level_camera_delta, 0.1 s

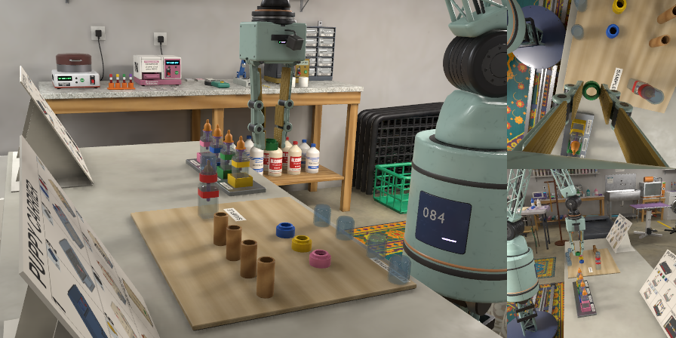R 43 244 1163, 1 100 -3, -88 -1 -47, 36. Base. Camera 418, 1 26 96, 100 -3 0

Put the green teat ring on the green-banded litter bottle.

R483492553503485501498 B500500500
